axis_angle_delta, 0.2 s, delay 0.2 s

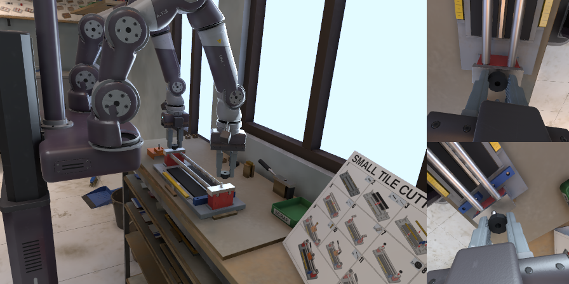R 353 -245 140, 1 0 -100, 89 -46 1, 27. L 347 107 113, 0 0 -100, -99 11 0, 28. Base. Camera -117 -946 497, 49 82 -30, 86 -50 6

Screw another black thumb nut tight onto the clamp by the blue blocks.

right position: -0.8 0.2 -0.2; rotation: 0.00 0.05 1.00 8.9; gripper: 1.7
left position: 0.0 0.0 0.0; rotation: 0.00 0.00 -1.00 51.2; gripper: 0.0
base: 0.0 0.0 0.0
